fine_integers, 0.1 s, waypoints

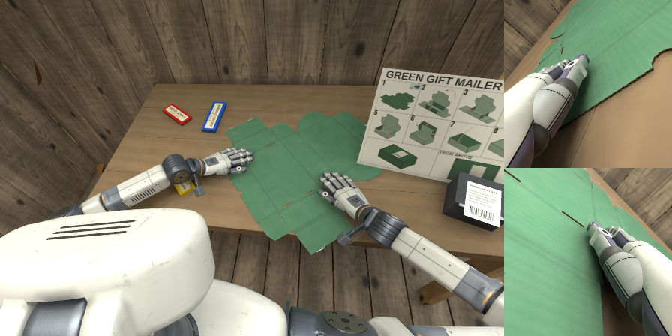R 483 -272 755, 30 17 -94, 81 47 35, 29, tips 55 104 74, 27 143 97, 4 153 102, -18 145 97, -40 123 85. L 567 89 758, 21 -22 -95, -61 73 -30, 30, tips 55 -104 74, 27 -144 97, 5 -154 102, -18 -145 97, -40 -123 85. Base. Camera 44 -145 1533, 58 17 -80, 15 -98 -10
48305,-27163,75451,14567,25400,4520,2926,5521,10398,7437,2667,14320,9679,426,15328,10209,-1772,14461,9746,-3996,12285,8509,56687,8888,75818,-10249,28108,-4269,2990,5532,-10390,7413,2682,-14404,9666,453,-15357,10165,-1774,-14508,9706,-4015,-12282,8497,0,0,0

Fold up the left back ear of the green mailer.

48102,-27329,73806,14863,25784,3667,1402,5511,10356,7510,2660,14163,9840,821,12851,12167,-1758,14180,10104,-3993,12296,8496,56593,9033,74441,-10368,28585,-3495,1466,5533,-10384,7421,2632,-14007,10047,553,-13462,11761,-1768,-14478,9791,-4023,-12282,8494,-2,1,-7
